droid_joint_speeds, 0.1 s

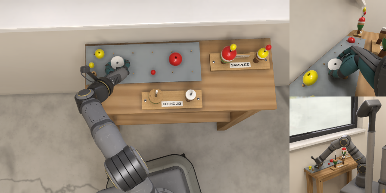R joints -18 30 0 107 104 -52 4, 565 4 19, 68 -6 -73, -9 -100 0, 25, tips 13 14 104, 13 66 105, 5 37 56. Torso joints 443. Camera 187 6 1318, 18 -5 -98, -27 -96 -1

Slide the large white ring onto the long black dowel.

[0.03, -0.21, 0.08, -0.18, 0.37, -0.28, -0.41, 0.87, 0.000, 0.000, 0.000, 0.000, 0.000, 0.000, 0.000, 0.001, -0.022, 0.000]
